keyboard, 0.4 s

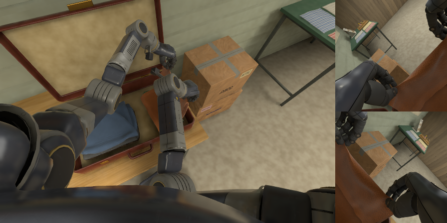R 78 607 382, 2 100 1, 75 -2 66, 0, tips 17 45 122, 22 60 126, 4 59 125, -13 54 122, -27 56 109. L 3 602 560, 3 100 1, -98 3 -20, 0, tips 17 -43 123, 21 -57 126, 4 -55 125, -13 -50 122, -27 -52 109. Base. Head 11 63. Camera 1622, 0 89 45, 100 0 0

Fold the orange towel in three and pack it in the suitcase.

R> d12 r1 w7 i3 l3 L> d13 r1 w7 i1 l4
